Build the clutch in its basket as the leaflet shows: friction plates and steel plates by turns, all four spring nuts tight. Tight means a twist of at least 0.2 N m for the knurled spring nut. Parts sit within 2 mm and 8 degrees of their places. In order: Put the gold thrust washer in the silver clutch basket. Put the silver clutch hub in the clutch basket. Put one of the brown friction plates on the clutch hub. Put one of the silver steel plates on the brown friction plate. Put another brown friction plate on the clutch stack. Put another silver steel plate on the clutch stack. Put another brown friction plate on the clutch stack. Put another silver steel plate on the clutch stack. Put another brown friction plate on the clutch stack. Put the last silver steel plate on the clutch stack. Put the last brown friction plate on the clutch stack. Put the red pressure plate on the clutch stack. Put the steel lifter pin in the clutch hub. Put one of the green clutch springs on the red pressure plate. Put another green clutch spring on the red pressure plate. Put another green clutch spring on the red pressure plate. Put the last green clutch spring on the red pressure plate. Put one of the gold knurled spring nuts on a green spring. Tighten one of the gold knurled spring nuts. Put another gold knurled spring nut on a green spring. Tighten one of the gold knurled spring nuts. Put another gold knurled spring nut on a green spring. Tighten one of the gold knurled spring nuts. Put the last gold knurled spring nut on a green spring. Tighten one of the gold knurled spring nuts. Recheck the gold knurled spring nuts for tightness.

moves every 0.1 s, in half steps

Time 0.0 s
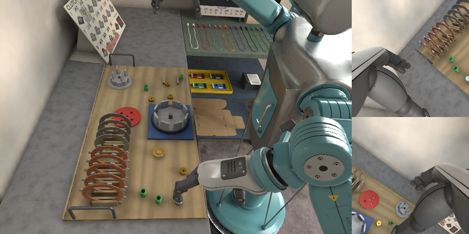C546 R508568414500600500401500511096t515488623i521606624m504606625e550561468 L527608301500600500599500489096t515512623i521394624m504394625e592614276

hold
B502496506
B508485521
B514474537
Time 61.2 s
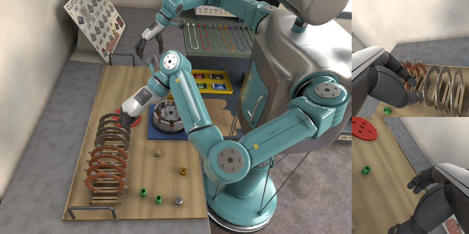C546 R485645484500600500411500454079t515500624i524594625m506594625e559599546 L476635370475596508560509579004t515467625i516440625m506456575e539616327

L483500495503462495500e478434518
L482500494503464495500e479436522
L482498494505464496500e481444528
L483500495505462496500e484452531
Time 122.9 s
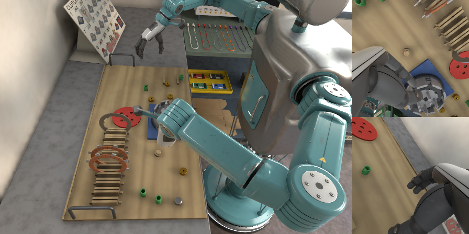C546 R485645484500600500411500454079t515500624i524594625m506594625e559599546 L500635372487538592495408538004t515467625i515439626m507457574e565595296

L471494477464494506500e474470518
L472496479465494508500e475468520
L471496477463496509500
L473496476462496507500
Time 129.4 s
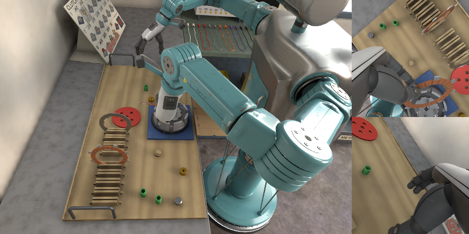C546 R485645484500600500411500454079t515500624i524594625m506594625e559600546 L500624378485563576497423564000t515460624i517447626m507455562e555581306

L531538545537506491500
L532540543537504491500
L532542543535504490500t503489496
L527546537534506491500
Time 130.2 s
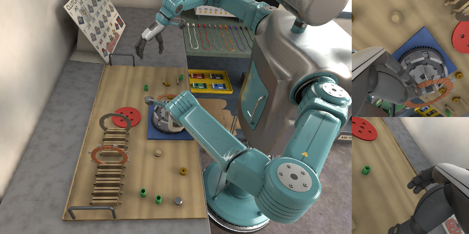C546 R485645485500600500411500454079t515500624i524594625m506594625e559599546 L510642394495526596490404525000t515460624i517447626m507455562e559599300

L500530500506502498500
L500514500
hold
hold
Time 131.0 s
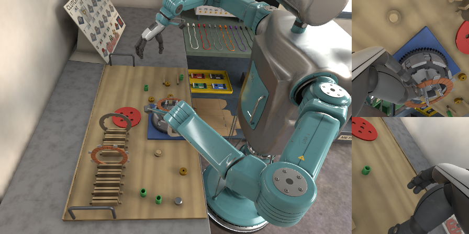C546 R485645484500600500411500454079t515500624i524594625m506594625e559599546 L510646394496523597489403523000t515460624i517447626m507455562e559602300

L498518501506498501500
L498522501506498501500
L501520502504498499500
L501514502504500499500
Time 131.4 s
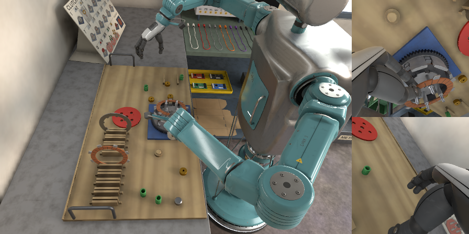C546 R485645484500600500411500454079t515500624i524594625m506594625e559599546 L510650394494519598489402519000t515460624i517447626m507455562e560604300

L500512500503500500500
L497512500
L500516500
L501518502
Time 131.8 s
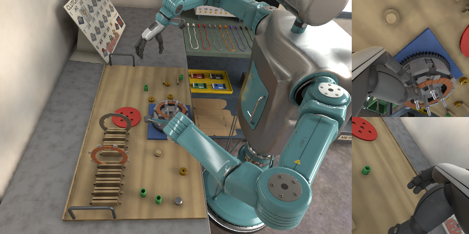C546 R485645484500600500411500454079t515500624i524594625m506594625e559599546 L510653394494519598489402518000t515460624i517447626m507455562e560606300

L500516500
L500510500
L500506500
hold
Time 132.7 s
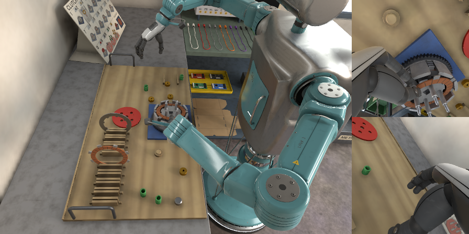C546 R485645484500600500411500454079t515500624i524594625m506594625e559599546 L510655394494519598489402518000t515461624i517446626m507455562e560607300

Lt500501500i500499500
Lt501502500i500498500
Lt501503500i500497500
Lt500504500i499494500m500501504
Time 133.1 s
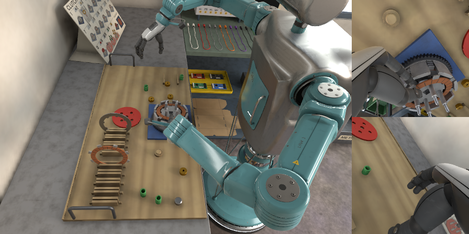C546 R485645484500600500411500454079t515500624i524594625m506594625e559599546 L510655394494519598489402518000t516464624i516444626m507455562e560607300

Li499494499
Li499496499m500501508
Li500499500m500500504
L502498480t500501500i500498501
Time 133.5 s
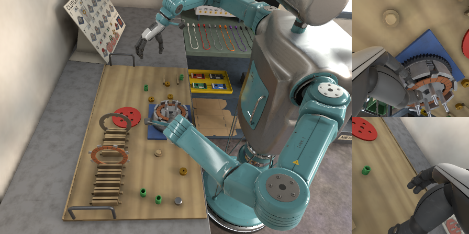C546 R485645485500600500411500454079t515500624i524594625m506594625e559599546 L510655394495519598489402518003t515466624i516440625m507456569e560607300

L503494446i499498501m500500502
L502492442i499499500
L502494468
L499498493i500501500m499500502
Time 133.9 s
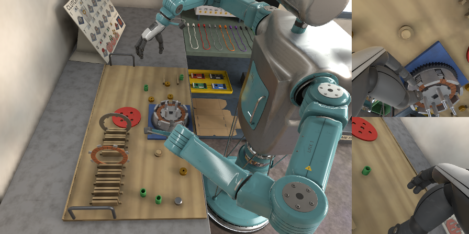C546 R485645484500600500411500454079t515500624i524594625m506594625e559599546 L510654385494519598489402518004t515467624i515438626m507456571e566606297

Lm499500502
Lm500500502
L500492497m500500502
L501478494
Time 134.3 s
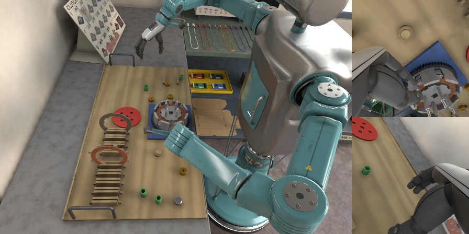C546 R485645484500600500411500454079t515500624i524594625m506594625e559599546 L510653385494519598489402518004t515467624i515439626m506457574e566606296

L497458493497500500500
L492442491493500501500
L485438491486500501500
L475446497477500503500
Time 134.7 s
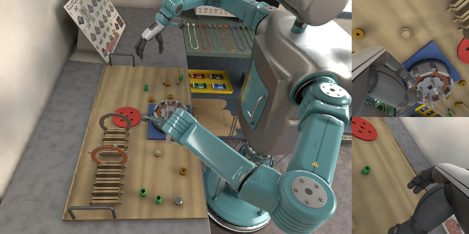C546 R485645484500600500411500454079t515500624i524594625m506594625e559599546 L508641383494526596489404526004t515467624i515439626m506456574e565602296

L465458505470500504500e455454531
L461468509464500503500
L459476510463500504500
L459486510463498504500
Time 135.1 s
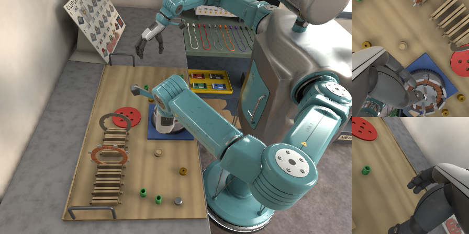C546 R485645485500600500411500454079t515500624i524594625m506594625e559599546 L500636384493550586492413550004t515467624i515439626m506456574e555592304

L458490511463498504500
L458492511463498504500
L459494510463500504500
L460496511463500504500
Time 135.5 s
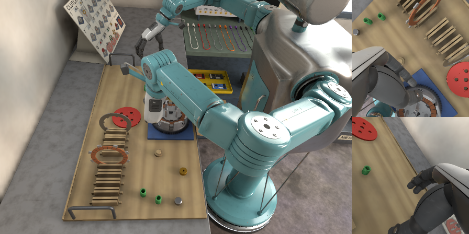C546 R485645484500600500411500454079t515500624i524594625m506594625e559599546 L492635385491569572494428569004t515467624i515439626m506456574e545585316

L460498511463498504500
L459496513461498506500
L459496513461500506500
L459498513463500504500
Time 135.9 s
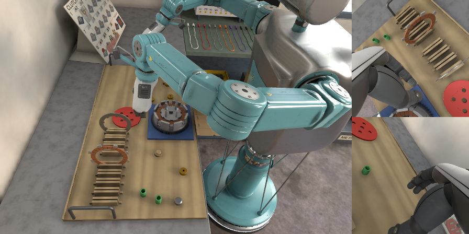C546 R485645484500600500411500454079t515500624i524594625m506594625e559599546 L482635387488588546496453588004t515467624i515439626m506456574e537580332

L459498513463498504500e475480590
L459500513463498504500
L459498513463500504500
L459500513463500504500
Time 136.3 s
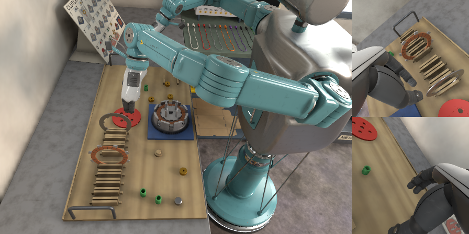C546 R485645484500600500411500454079t515500624i524594625m506594625e559599546 L473635388486597520496479598004t515467624i515439626m506456574e532578352

L460504511464498506500
L465512510469500507500
L473520509478500505500
L483522504487500503500
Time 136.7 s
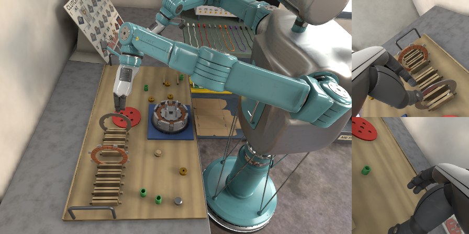C546 R485645485500600500411500454079t515500624i524594625m506594625e559599546 L466638389483598501495498600004t515467624i515439626m506456574e530583370

L491516502e495524517
L497508500498500501500
hold
hold
hold
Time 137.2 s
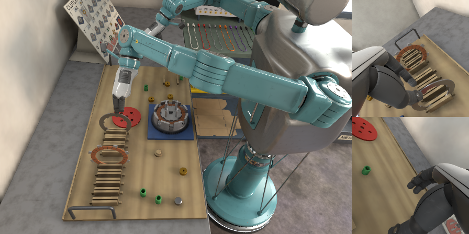C546 R485645484500600500411500454079t515500624i524594625m506594625e559599546 L465639389482598499495500600004t515467624i515439626m506456574e530586371

L499506498
L497512500
L496520498498500501500e497520500
L496524498e496526498
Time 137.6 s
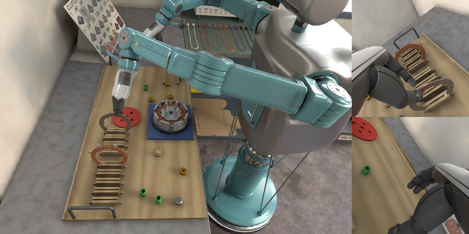C546 R485645484500600500411500454079t515500624i524594625m506594625e559599546 L465642389482598499496500600004t515467624i515439626m506456574e530588372

L497522500e497522500
L497514500e498514501
hold
L500502500
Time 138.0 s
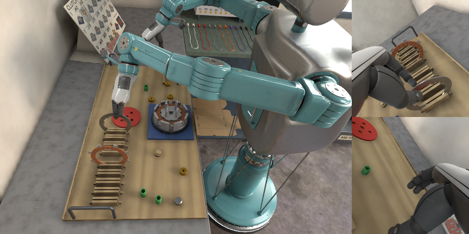C546 R485645484500600500411500454079t515500624i524594625m506594625e559599546 L464645389482598499496500600004t515467624i515439626m506456574e529591372

hold
Lt500495500i501506500
hold
Lt500495500i501507500
Lt500495500i501506499
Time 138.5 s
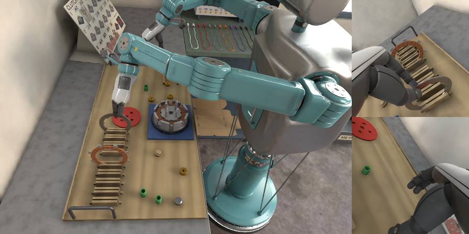C546 R485645484500600500411500454079t515500624i524594625m506594625e559599546 L464645389482598499496500600000t515462624i516445626m506456574e529591372

Lt500495500
Lt500499499
Lt500496498i501506498m500500499
Lt500492497i501510497m500500497
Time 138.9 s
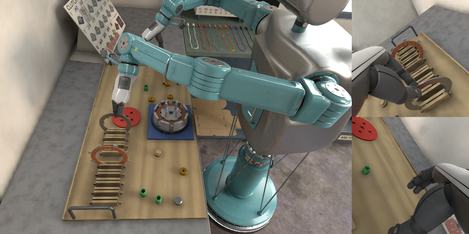C546 R485645484500600500411500454079t515500624i524594625m506594625e559599546 L464645389482598499496500600000t515461624i517447626m506456574e529591372

Lt501490496i502511496
L500494500m500500497
L500484500m500500497
L503462500m500500497e499490496
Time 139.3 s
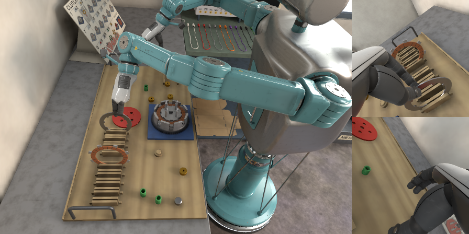C546 R485645484500600500411500454079t515500624i524594625m506594625e559599546 L464644389482598499495500600000t516461624i518448625m506456570e529590371

L506440501m500500497
L516422500
L527408501m500500497
L535406502502500499500e513430482
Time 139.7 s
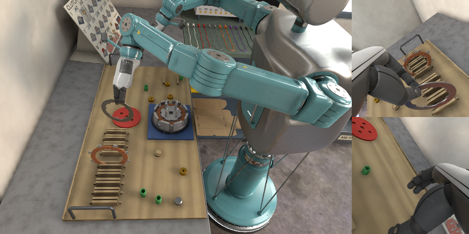C546 R485645484500600500411500454079t515500624i524594625m506594625e559599546 L466631389481598499496500600000t515460624i518449625m506456567e530583368

Re500498500 L537414501504500499500m500500497e521420481
L538434500512500498500e522428470
L534462498522500495500e519450454
L532486498532500495500t502490497m500499498e516462443
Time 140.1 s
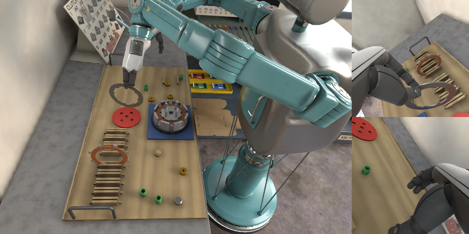C546 R485645485500600500411500454079t515500624i524594625m506594625e559599546 L475614390482598507496492600000t515460624i518449625m506456564e534568361

L530504499536500494500e515482429
L530510496537500496500e512490426
L529512497539502494500e517494425
L529512497539502494500e518500427
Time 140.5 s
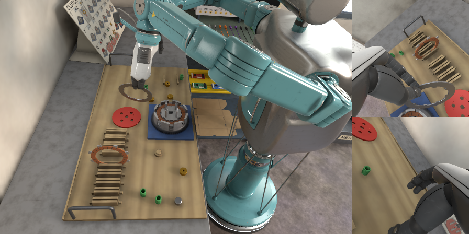C546 R485645484500600500411500454079t515500624i524594625m506594625e559599546 L482615390485593534496465594000t516460624i518448626m506455562e538565346

L529514497539500494500
L529514497537500496500
L529514497539502497500
L527514499540502496500
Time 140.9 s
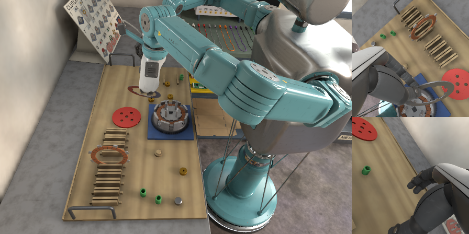C546 R485645484500600500411500454079t515500624i524594625m506594625e559599546 L487618391488582556495443582000t515460624i518448626m506455562e541569330

L528514500539502494500
L530516499539502494500
L530520499539500494500
L530524499537500496500
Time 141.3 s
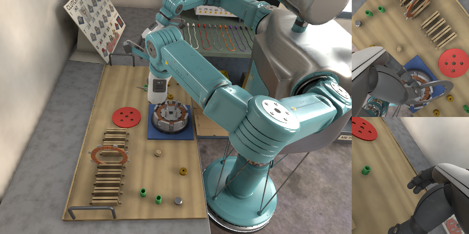C546 R485645484500600500411500454079t515500624i524594625m506594625e559599546 L495621392491560579493420560000t515460624i518448626m506455562e546578317

L531530501539502497500
L534534501540502496500
L533536499539502494500e540550450
L532536502537502496500e537552460
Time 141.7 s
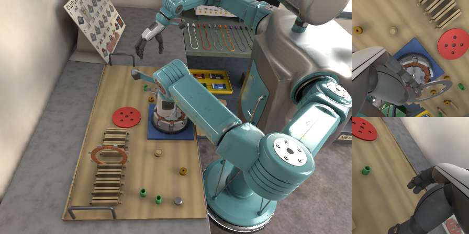C546 R485645484500600500411500454079t515500624i524594625m506594625e559599546 L502627393493535593491407534000t515460624i518448626m506455562e554589305

L532538502539500497500t503490497
L532540502539500497500
L527546501535502495500
L518550501527502496500
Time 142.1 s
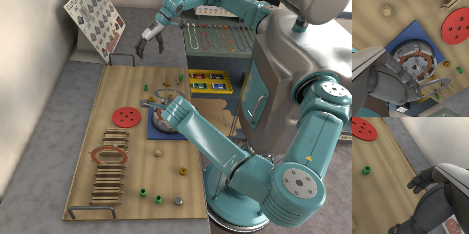C546 R485645484500600500411500454079t515500624i524594625m506594625e559599546 L508635394494509599489401508000t516461624i518448625m506455562e562601299

L510554500522500498500
L506550501517500499500
L503538500510500500500
L500522500504500499500
